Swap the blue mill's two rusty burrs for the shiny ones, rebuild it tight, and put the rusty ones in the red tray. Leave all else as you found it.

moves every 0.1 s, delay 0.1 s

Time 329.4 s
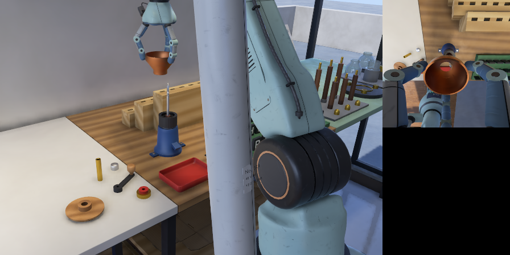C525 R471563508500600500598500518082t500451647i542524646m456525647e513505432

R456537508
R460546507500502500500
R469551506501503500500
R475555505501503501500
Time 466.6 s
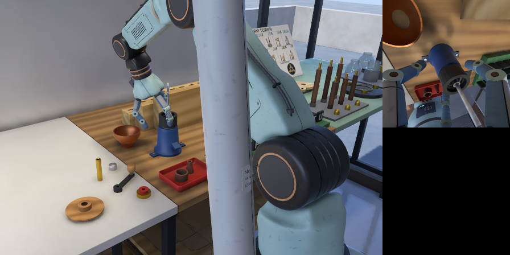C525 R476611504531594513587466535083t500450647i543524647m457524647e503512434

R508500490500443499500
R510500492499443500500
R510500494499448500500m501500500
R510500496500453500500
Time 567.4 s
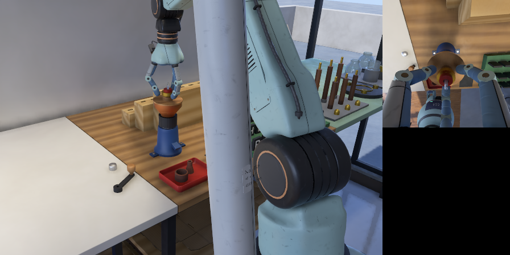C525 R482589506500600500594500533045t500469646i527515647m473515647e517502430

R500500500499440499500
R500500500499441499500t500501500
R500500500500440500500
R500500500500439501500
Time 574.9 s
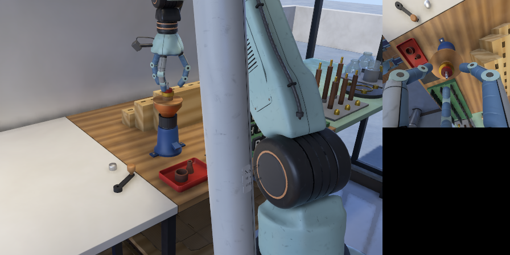C525 R482579505500600500523500597063t500460647i534519647m466520647e518500427

R492498484500499500500
R486511472500492500500
R481520462500483500500
R478527456500470500500
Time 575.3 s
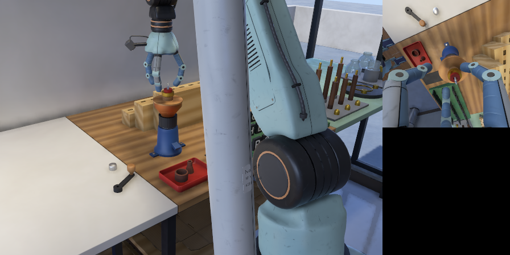C525 R476582494500600501511499599064t500460647i535519647m465520647e518496420

R477531454500459500500
R477532454499451500500
R477532455499448500500
R478532457499447500500
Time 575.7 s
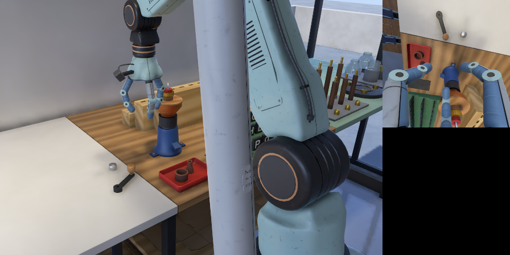C525 R466596474500600501445499583064t500460647i535519647m465520647e516494414

R479532458499447500500
R479534458499448500500
R479537458499450500500
R482537464499458501500
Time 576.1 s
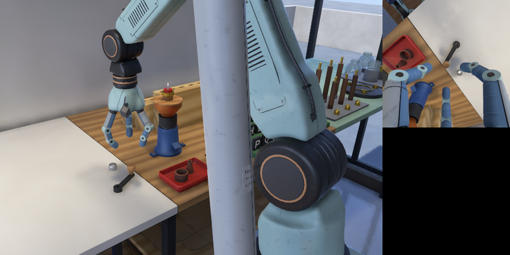C525 R456611455500600501402500520064t500460647i535519647m465520647e510495412

R486536471499467501500
R492529484499480500500
R496522494500491500500
R499511499500497501500
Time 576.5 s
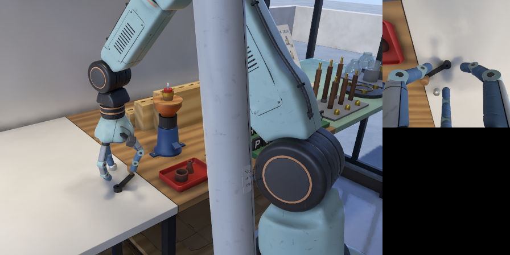C525 R452624447500600500401500486064t500460647i535519647m465520647e503499413

hold
hold
R500500500
hold
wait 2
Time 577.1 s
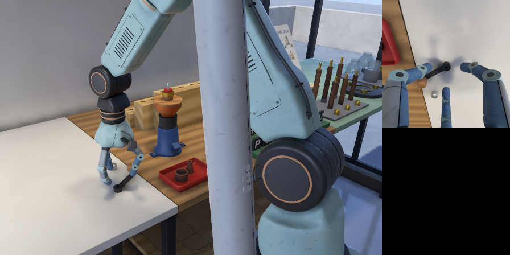C525 R452625447499600500401499485064t500460647i535519647m465520647e503499414

R499511501t500512500i489495500m511494500
R498522502500500499500
R499524501t500512500i489494500m511494500
R500519500t500512500i489494500m511494500
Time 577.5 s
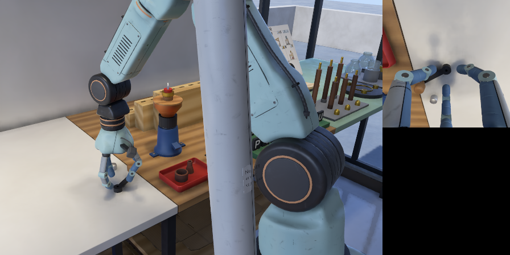C525 R452632447500600500401500485041t500472647i525515647m475514647e499503416

R500513500t500512500i489494500m511494500
R500510500t500511500i490494500m510494500
Rt500504499i495497498m506497498
Rt500507496i491495495m509495495
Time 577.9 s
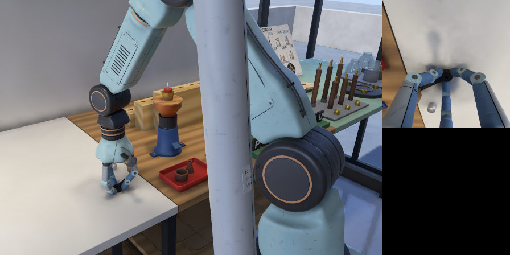C525 R452636447500600500401500485019t500483647i515509647m485509647e497505418

Rt500510494i486492492m514492492
Rt500510495
hold
R500501500
hold
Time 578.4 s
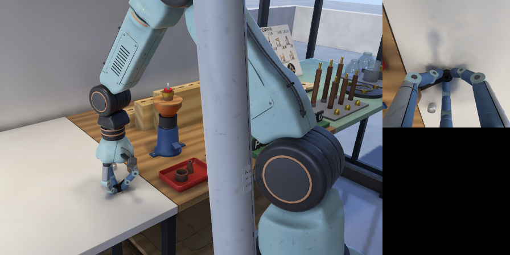C525 R452636447500600500401500485016t500484646i514509646m486508646e497505418

hold
R500493500500502500500
R502484502500506500500
R506471510500520500500
R510463519500535500500
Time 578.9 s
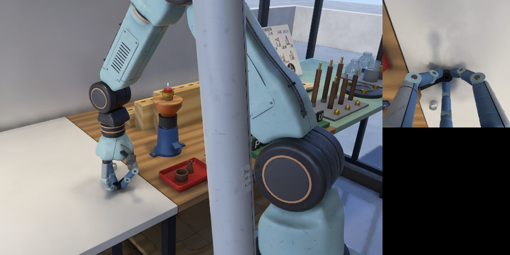C525 R452632448500600500400500493016t500484646i514509646m486508646e501502416

R513460526500546500500
R514462528500552500500
R514465528500555499500
R513468527500554499500
